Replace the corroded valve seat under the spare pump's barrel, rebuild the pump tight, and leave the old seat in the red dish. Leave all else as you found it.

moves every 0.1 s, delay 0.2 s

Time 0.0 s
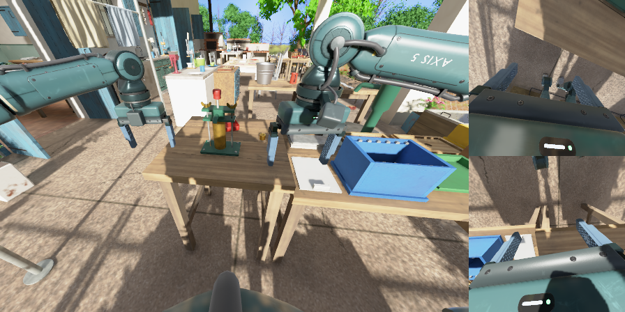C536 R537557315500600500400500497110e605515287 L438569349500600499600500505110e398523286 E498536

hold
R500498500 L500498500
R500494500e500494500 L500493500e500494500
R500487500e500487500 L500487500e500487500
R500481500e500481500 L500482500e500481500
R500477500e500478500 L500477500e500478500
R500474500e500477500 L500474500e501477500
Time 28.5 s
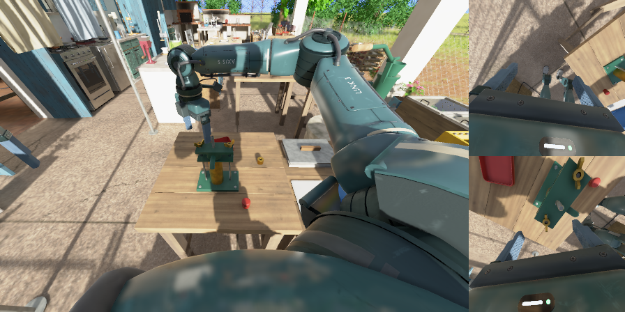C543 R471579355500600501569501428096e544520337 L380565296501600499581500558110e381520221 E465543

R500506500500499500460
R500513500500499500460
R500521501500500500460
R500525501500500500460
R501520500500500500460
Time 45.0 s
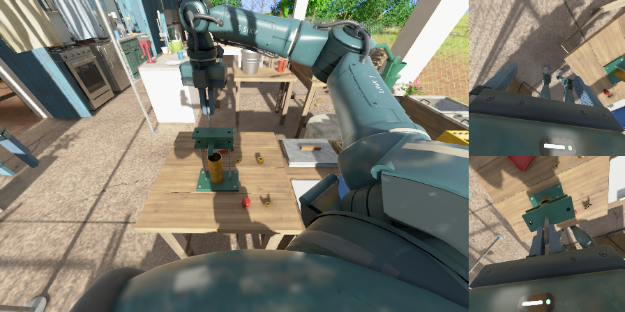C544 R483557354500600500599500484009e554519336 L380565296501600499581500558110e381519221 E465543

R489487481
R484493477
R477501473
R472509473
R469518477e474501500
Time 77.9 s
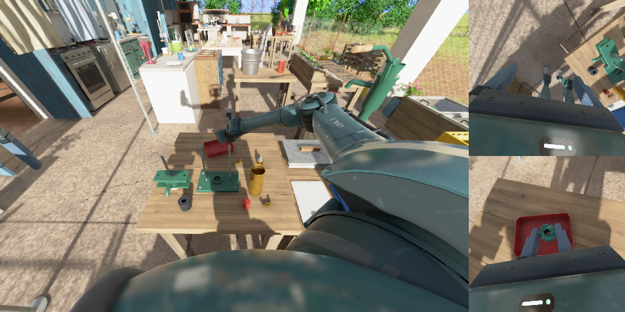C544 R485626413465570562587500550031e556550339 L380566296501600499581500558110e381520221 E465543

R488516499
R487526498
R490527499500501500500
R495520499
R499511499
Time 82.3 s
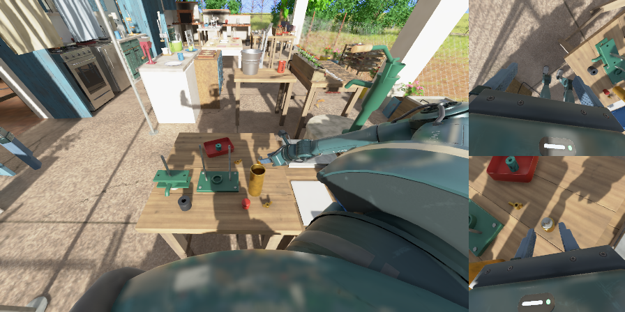C543 R538633380450570551571500570046e604544312 L380566296501600499581500558110e381520221 E465543

R493510506
R497504503
R500500502500500500500
R500500500
hold
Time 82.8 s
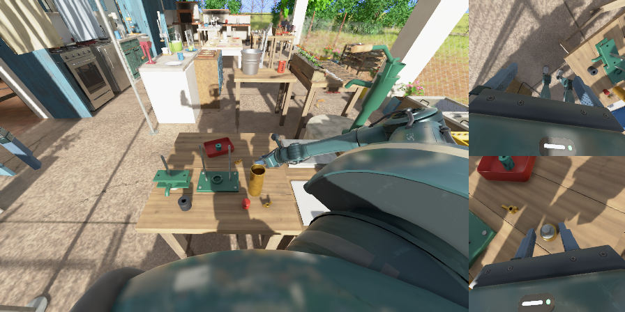C543 R533639384450570551572500570046e599550317 L380566296501600499581500558110e381520221 E465543

R500500499500500500460
R500500500500500500460
R500500500500500500460
R499500500500500500467
R500498500
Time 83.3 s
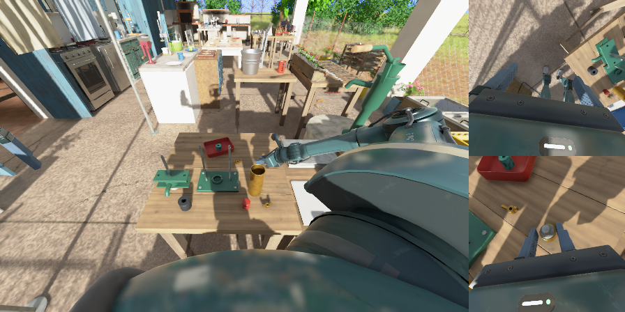C543 R533639384450570551572500570033e599550318 L380566296501600499581500558110e381520221 E465543

R500491500
R500480500
R499467498500503500500
R498456494500507500500
R495453487500510500500
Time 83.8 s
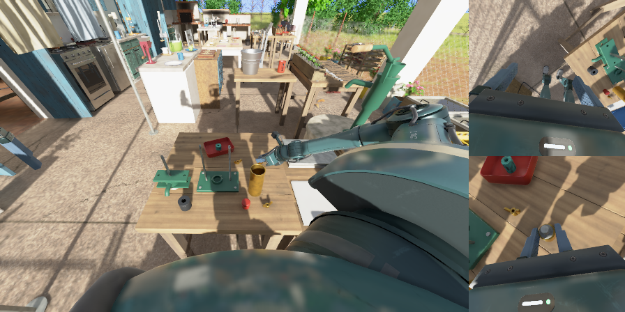C544 R533636384450570551572500570031e600547317 L380566296501600499581500558110e381520221 E465543

R492454483500512500500
R489457478500514500500
R486462473500516500500
R482469469500516500500
R478475465500516500500
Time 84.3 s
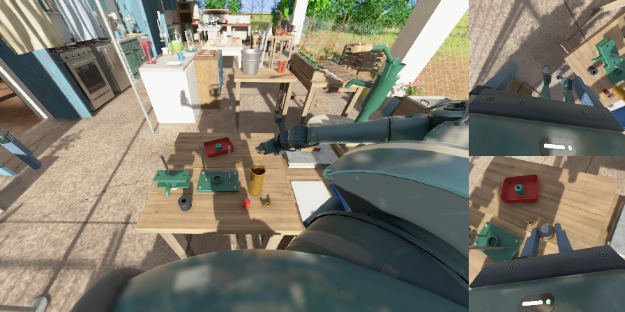C544 R530612376462571559584500554031e608542307 L380566296501600499581500558110e381520221 E465543

R475482463500516500500
R473489463501516500500
R469498464501516500500e452503547
R466506466500516501500e435502551
R464515472500515501500
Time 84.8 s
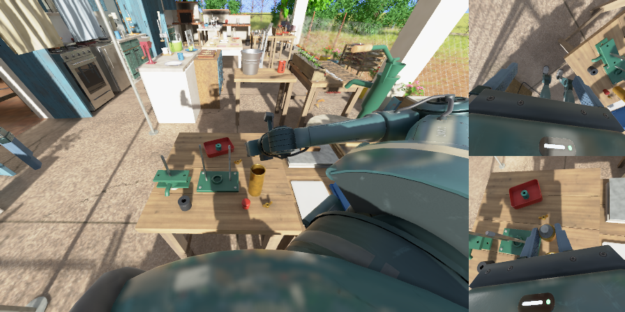C543 R518599357482571568596500526031e601543317 L380566296501600499581500558110e381520221 E465543

R463523479500513500500
R465531489500509500500
R467536498500505500500
R470538509
R473538516e471515501
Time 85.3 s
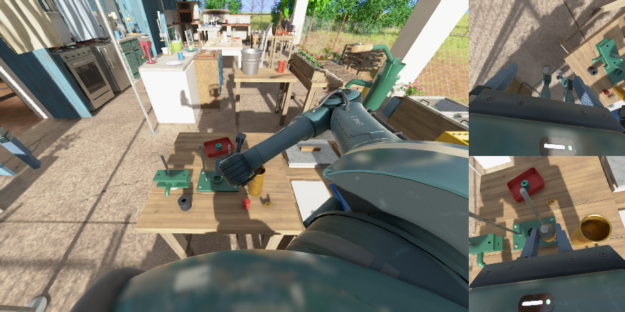C543 R499609345499570571600500501031e564549337 L380566296501600499581500558110e381520221 E465543

R477534520
R481529521
R486520516
R491510510
R496504504
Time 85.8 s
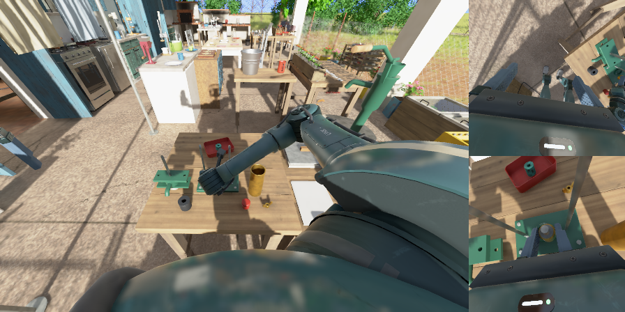C543 R485629353500570571600500499031e548558338 L380566296501600499581500558110e381520221 E465543

hold
R500499500
hold
hold
hold
R500501500
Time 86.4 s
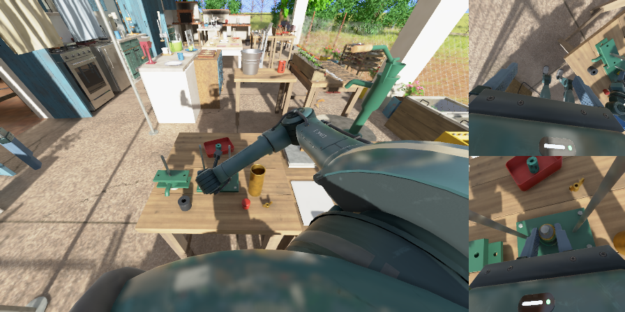C543 R483632355500570571600500500031e546560337 L380566296501600499581500558110e381520221 E465543

R500503500
R500505500
R500505500
R500505500
R500505500
R500505500
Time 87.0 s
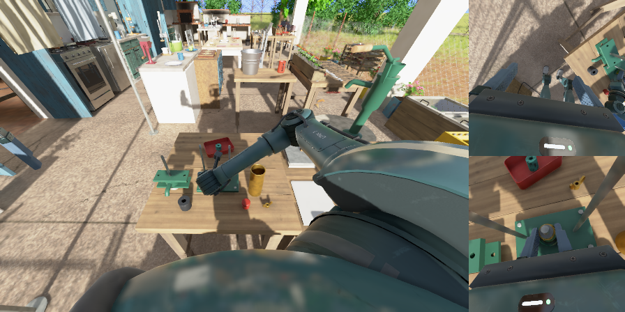C543 R483634356500570571600500500031e546561337 L380566296501600499581500558110e381520221 E465543

R500505499
hold
hold
hold
R501501500499501500524
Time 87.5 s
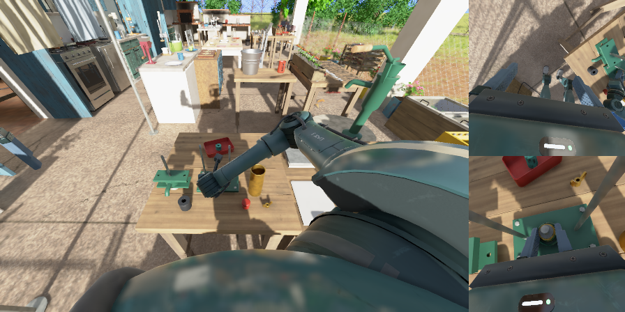C543 R483636356500570572600500500031e546562337 L380566296501600499581500558110e381520221 E465543

hold
R500500500500500500500
hold
R500500500
hold
R500498499
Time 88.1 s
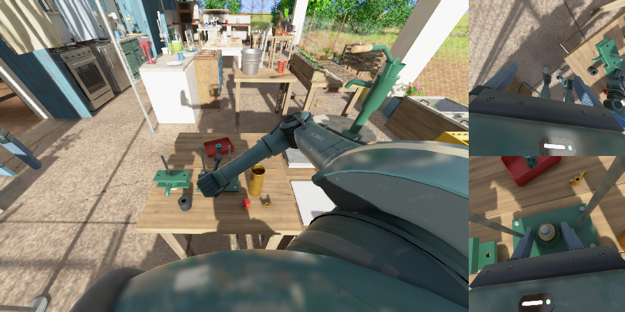C543 R483636355500570571600500500055e546562337 L380566296501600499581500558110e381520221 E465543

R500493494
R499487487
R496483478
R490482472e485496501
R481485466e467493500
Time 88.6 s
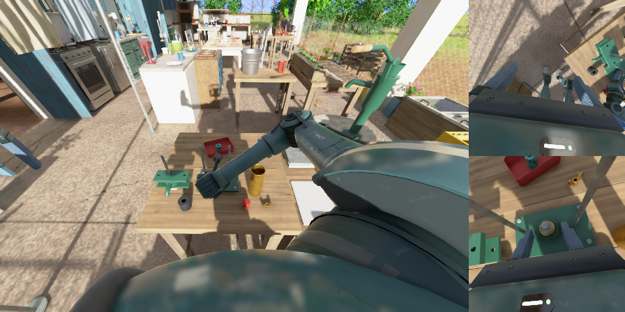C543 R483632351500570571600501500055e546562337 L380566296501600499581500558110e381520221 E465543

R473489462e452488498
R469494461e445491492
R467498463500501500500e445493487
R466501464e448499482
R466504467e451498479
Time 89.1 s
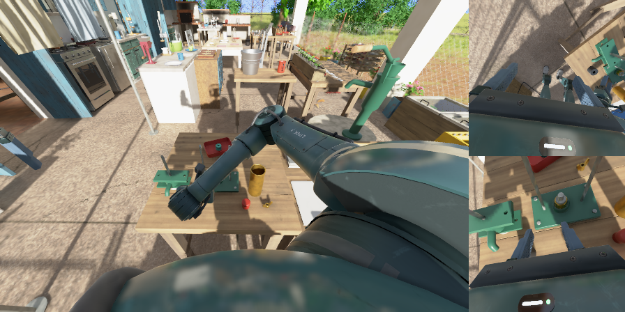C543 R470626332500570571600501499055e527558336 L380566296501600499581500558110e381520221 E465543

R470509474e462502480
R476511482499500500500
R487511492
R494509499
R499505500500500500500
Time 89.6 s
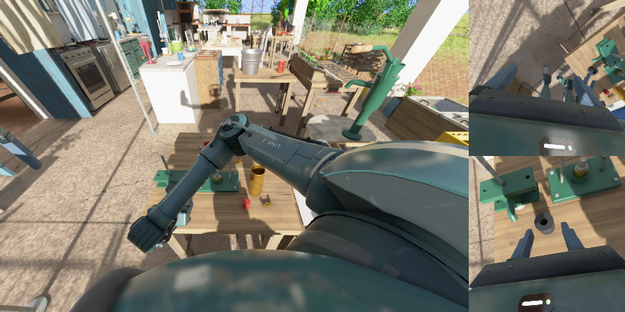C543 R454630318501570571600500498055e504559326 L380566296501600499581500558110e381520221 E465543

R500501500
hold
hold
R500504505
R500509510
R500516516
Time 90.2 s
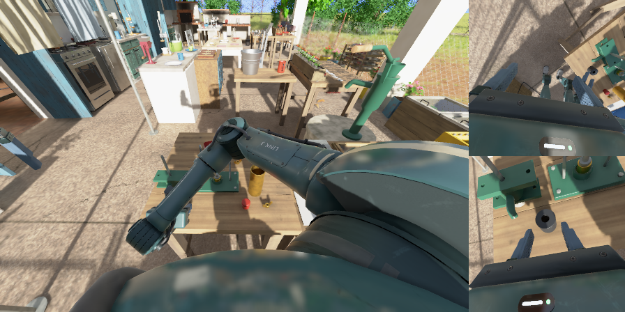C543 R453632318501570571600500498055e503560324 L380566296501600499581500558110e381520221 E465543

R500519519
R500515515
R500509509
R500504504
hold
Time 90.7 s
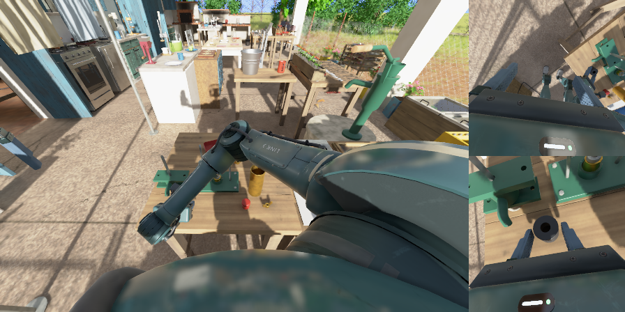C544 R453639326501570571600500498055e505563325 L380566296501600499581500558110e381520221 E465543

hold
R500500500500500500460
R500500500500500500460
R500500500500500500460
R500500500500500500460
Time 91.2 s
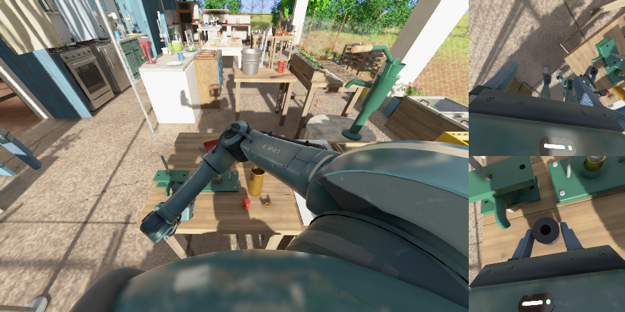C543 R453640327501570571600500498048e505563325 L380566296501600499581500558110e381520221 E465543

R500499500500500500490
R501492500500500500490
R504484502500500500490
R515477509
R528474516
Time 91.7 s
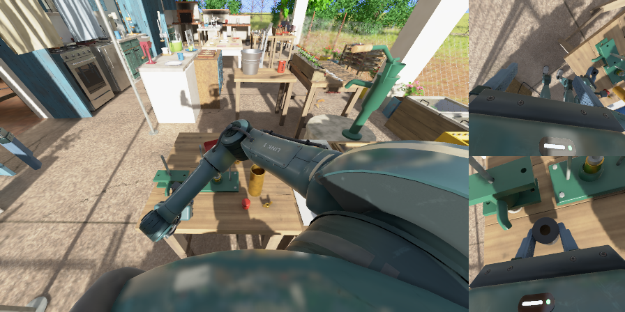C543 R454638327501570571600500499044e506563325 L380566296501600499581500558110e381520221 E465543

R536476522e535475522
R539480527
R538483531500500500500
R536486533
R530489536e542482509
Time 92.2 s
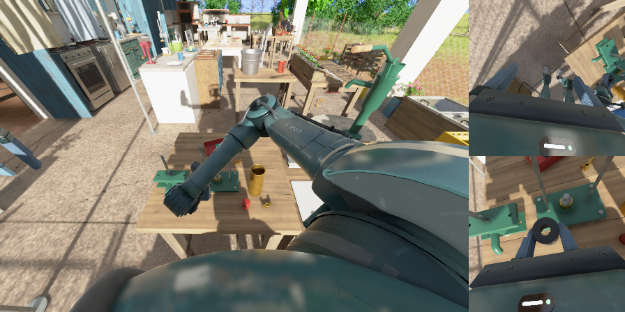C543 R471626338500571571600501499044e521551335 L380566296501600499581500558110e381520221 E465543

R523494536e534486505
R512503527501499500500e519494502
R505512517
R500515508
R500514502
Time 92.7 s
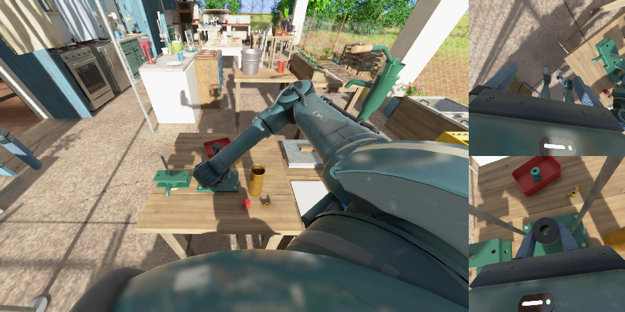C543 R483624354499571571600501500044e541544340 L380567296501600499581500558110e381520221 E465543

R500508499
hold
R500500500
hold
R500501500
R500503500
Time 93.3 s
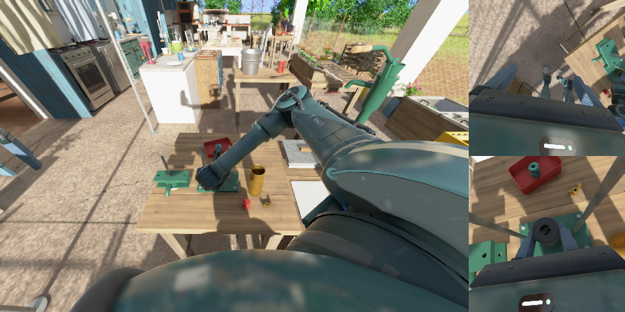C543 R483628356499570571600501500044e540547340 L380567296501600499581500558110e381520221 E465543

R499504500
R499505500
R500505500
R500506500
R500506499
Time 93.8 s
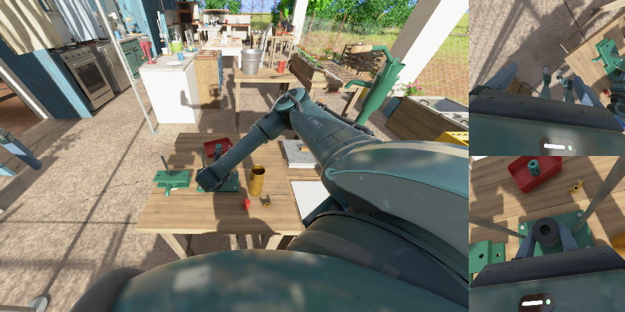C543 R483630356500570571600501500044e540548339 L380567296501600499581500558110e381520221 E465543

R500505499
R500505500
R500506500
R500504500
R500502500
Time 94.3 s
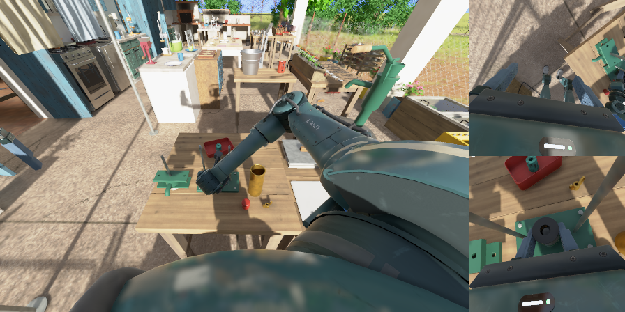C543 R483633356500570571600501500044e539550339 L380567296501600499581500558110e381520221 E465543

hold
hold
R500500500
hold
hold
hold
R500500500500500500511
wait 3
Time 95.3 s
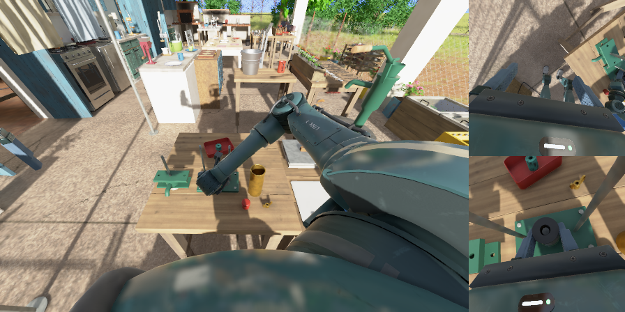C543 R483634356500570571600501500045e539551339 L380567296501600499581500558110e381520221 E465543

R500498498
R500494493
R500487487499501500500
R502478479497504501500
R507471475493508503500
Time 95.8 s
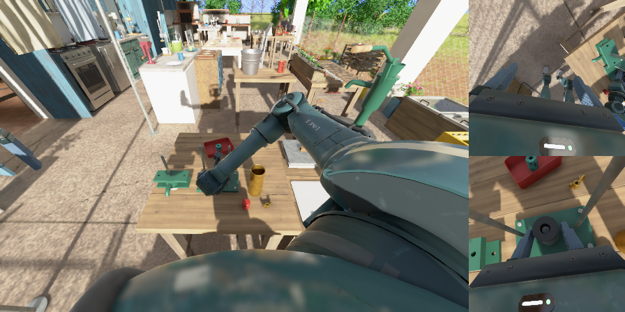C543 R483633354499570571600501500055e539550339 L380567296501600499581500558110e381520221 E465543

R517467477487513505500e523481502
R525467483483517507500
R530469488482518508500
R533472492481519508500
R534475495480519508500
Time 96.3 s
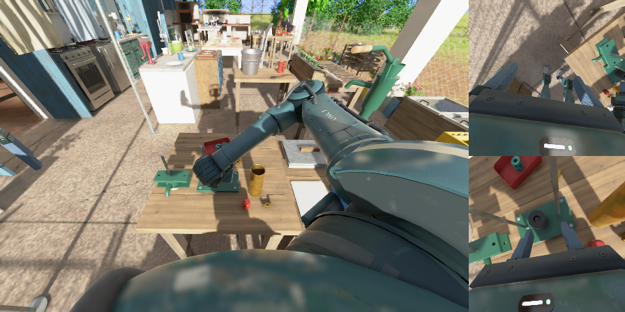C543 R489618343506582557598507481055e549543340 L380567296501600499581500558110e381520221 E465543

R536479497481519508500
R539482501481519508500
R539487504482518507500
R536495506484516506500
R531500506487513505500
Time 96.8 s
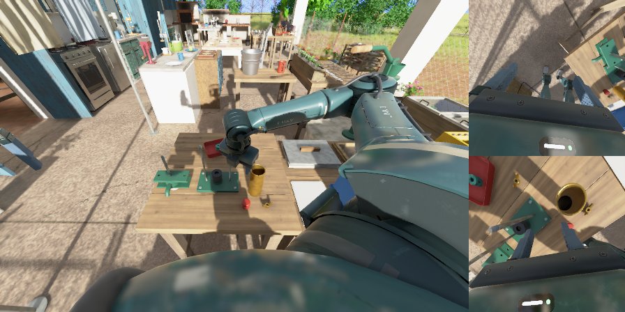C543 R509605340505597522583507445055e579538332 L380567296501600499581500558110e381520221 E465543

R522499503492508503500
R512498500496504502500
R505498500
hold
hold
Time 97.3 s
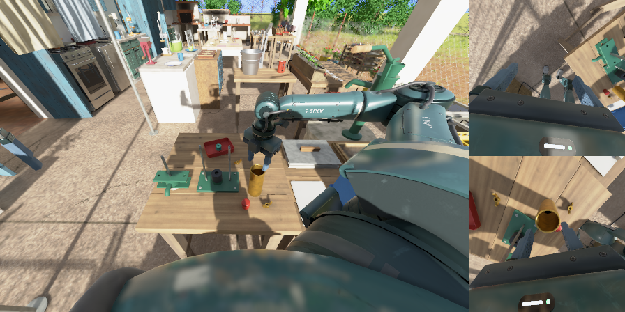C543 R523603342499600501570501429055e595539322 L380567296501600499581500558110e381520221 E465543

R500501500500500499521
hold
hold
hold
hold
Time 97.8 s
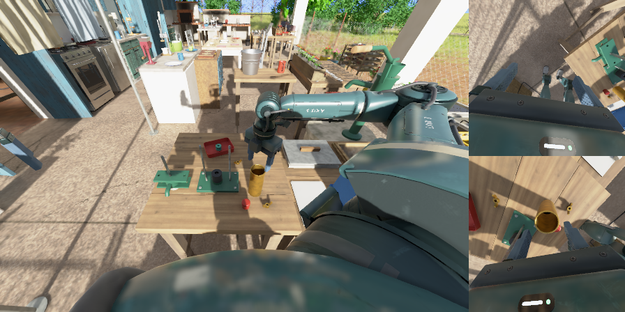C543 R523603342500600500570501428070e595539322 L380567296501600499581500558110e381520221 E465543

R500504500
R501511500
R501519500
R500524500
R500521500
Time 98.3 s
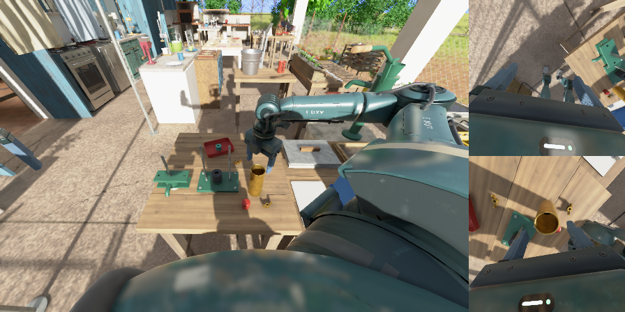C543 R524605342500600501570501428076e595540322 L380567296501600499581500558110e381520221 E465543

R500513500
R500506500
R500502500
hold
hold
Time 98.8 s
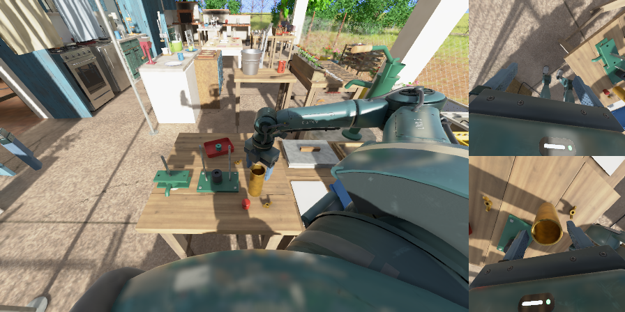C543 R524614342500600501570501428076e594542323 L380567296501600499581500558110e381520221 E465543

R500500500500501500460
R500500500500501500460
R500500500500500500460
R500500500500500500460
R500500500500500500490
R500500500500500500490
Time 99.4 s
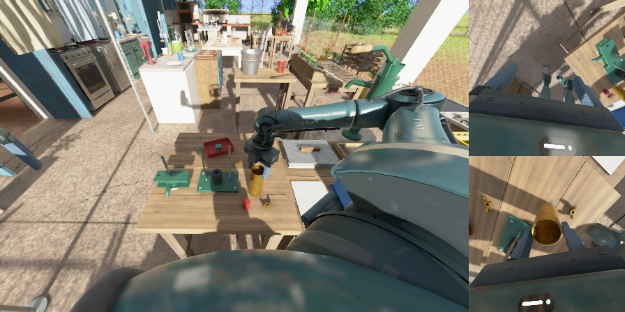C543 R524614342500600501569501428057e594542323 L380567296501600499581500558110e381520221 E465543

R500497500500500500490
R499491500
R493481498e497493503
R481471494e489490509 Le500498500
R470465493501499500500e479490515
R463467493e470488519
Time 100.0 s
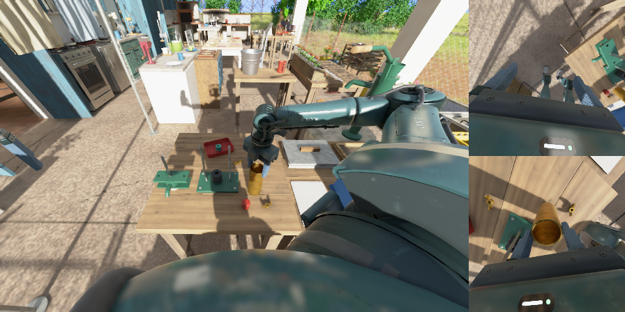C544 R522610342500600500569500428057e593541323 L380567296501600499581500558110e381521221 E465543

R459472495
R456477499
R456482505
R457488515500499501500
R462495523
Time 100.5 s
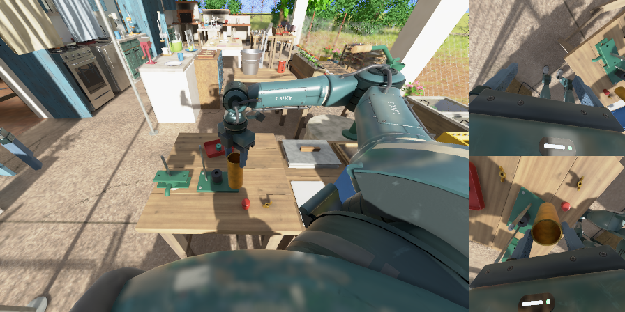C544 R500595340500600501570500428057e576534333 L380567296501600499581500558110e381520221 E465543

R472501529
R482505528
R489504521
R494501512
hold
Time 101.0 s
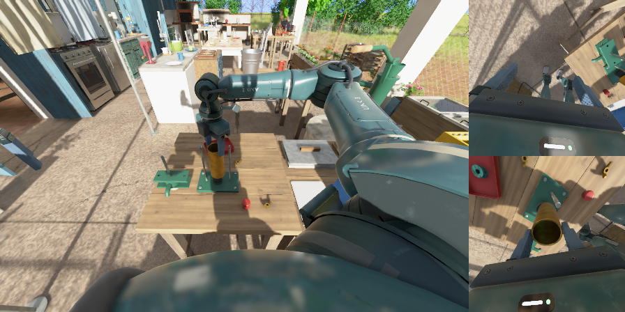C544 R484595353500600500570500429057e558534338 L380567296501600499581500558110e381520221 E465543

R500498501
hold
hold
R500503499
R500509499
R500516499
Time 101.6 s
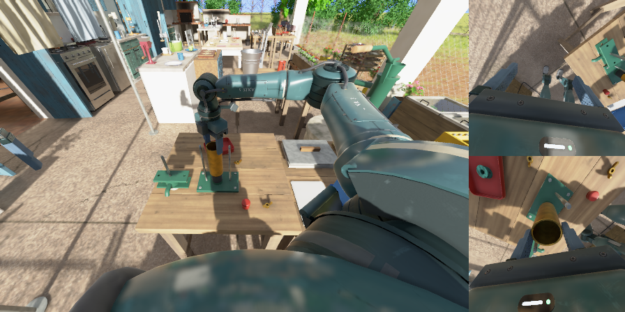C544 R483595355500600501570501429057e556534339 L380567296501600499581500558110e381520221 E465543

R500518500
R500517500e496505501
R500514500e498502500
R500512499
R500509499
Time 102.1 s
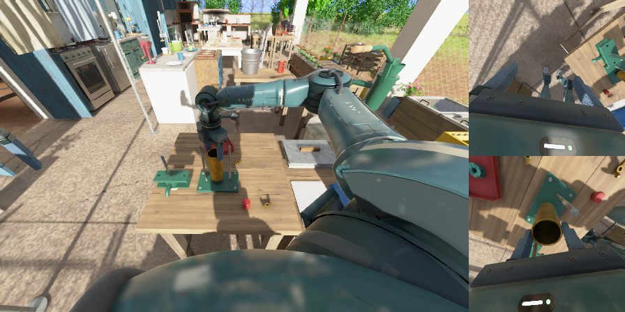C544 R483605355500600501570501429057e555538339 L380567296501600499581500558110e381520221 E465543

R500505500
R501505500
R500502500
hold
hold
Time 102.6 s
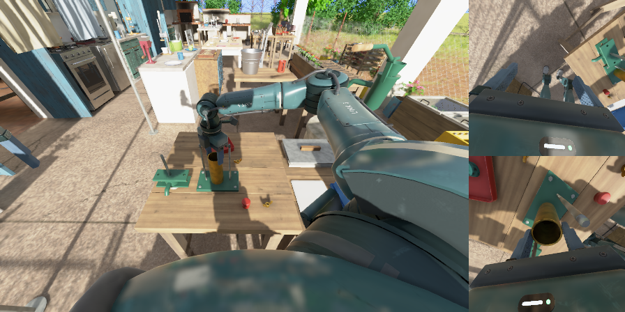C544 R483609355500600501570501429057e555538339 L380565296501600499581500558110e381519221 E465543

R500500499500500500515
hold
hold
hold
R501497500
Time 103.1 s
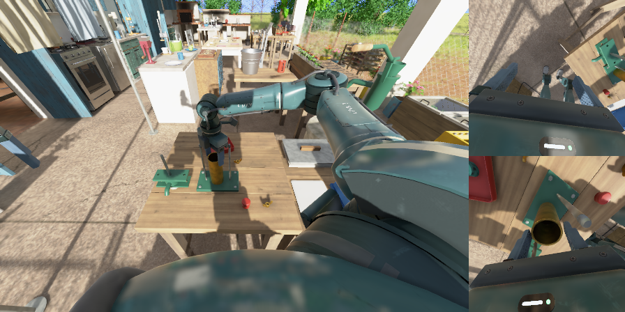C543 R483609355500600501570501429068e554538339 L380565296501600499581500558110e381519221 E465543

R500489500
R497477502500498500500
R494466504500494500500
R486460507500490500500
R477461510500487500500
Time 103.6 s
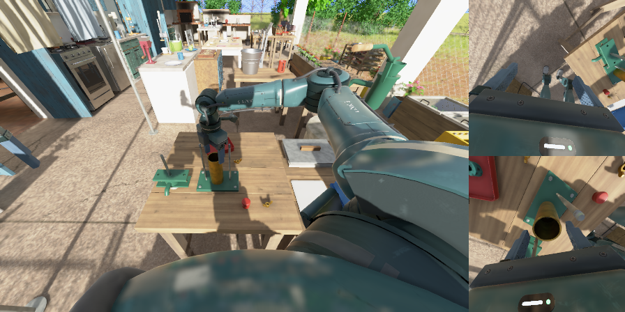C543 R482604355500600501571501430072e555536339 L380565296501600499581500558110e381519221 E465543

R468468509500486500500
R461476507500485500500
R456487503500484500500
R454498498500484500500
R454508491500485500500
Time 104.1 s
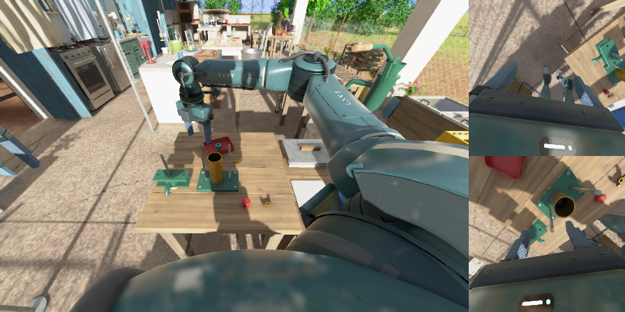C543 R468585359500600500586500449072e540530339 L380565296501600499581500558110e381519221 E465543

R457516485500485500500
R462520483501486500500
R468520484501489501500
R474515487500492501500
R482508492500495500500
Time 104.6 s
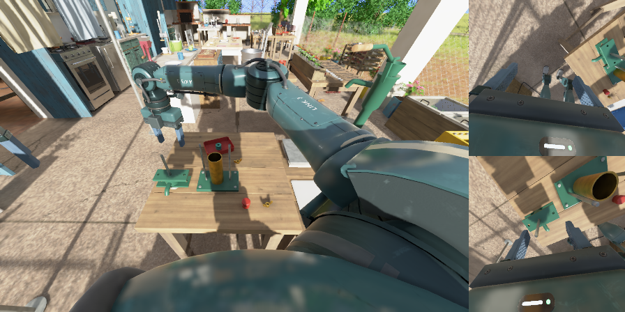C543 R445590354501600500597499475072e517533334 L380565296501600499581500558110e381519221 E465543

R490502496
R496501498500499500500
hold
R500500500
hold
